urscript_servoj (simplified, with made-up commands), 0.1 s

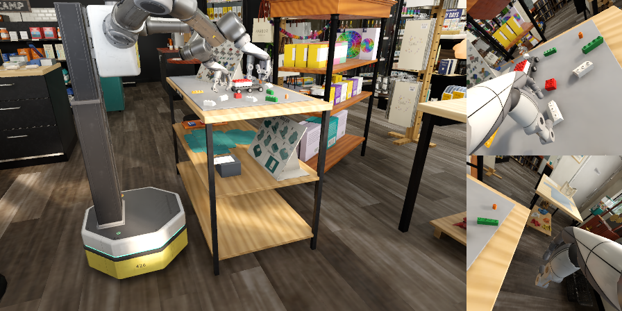R joints 67 98 -82 132 49 -57 83, 563 -428 990, 0 0 -100, 97 -25 0, 5, tips 17 35 122, 18 66 124, 7 47 80, -11 44 71. L joints 92 12 -94 113 64 -102 150, 503 -117 903, 0 0 -100, -87 -49 0, 33, tips 14 -17 124, 16 -85 126, 7 -47 80, -11 -43 71. Torso joints 700. Base. Camera 85 -1538 1167, 29 88 -38, 95 -32 -2
right: servoj([1.1661, 1.7120, -1.4272, 2.2998, 0.8485, -0.9889, 1.4413])
right: rq_move(242)
right: set_thumb([0.017, 0.035, 0.122])
right: set_index([0.018, 0.066, 0.124])
right: set_middle([0.007, 0.047, 0.080])
right: set_ring([-0.011, 0.044, 0.071])
left: servoj([1.6138, 0.2176, -1.6362, 1.9695, 1.1107, -1.7853, 2.6199])
left: rq_move(174)
left: set_thumb([0.014, -0.017, 0.124])
left: set_index([0.016, -0.085, 0.126])
left: set_middle([0.007, -0.047, 0.080])
left: set_ring([-0.011, -0.043, 0.071])
set_torso([0.700])
set_base([0.000, 0.000, 0.0000])

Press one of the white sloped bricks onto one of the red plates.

right: servoj([1.1662, 1.7108, -1.4269, 2.3010, 0.8477, -0.9908, 1.4425])
right: rq_move(243)
right: set_thumb([0.017, 0.035, 0.123])
right: set_middle([0.006, 0.047, 0.080])
right: set_ring([-0.011, 0.043, 0.071])
left: servoj([1.6133, 0.2193, -1.6365, 1.9716, 1.1105, -1.7858, 2.6203])
left: rq_move(175)
left: set_middle([0.006, -0.047, 0.080])
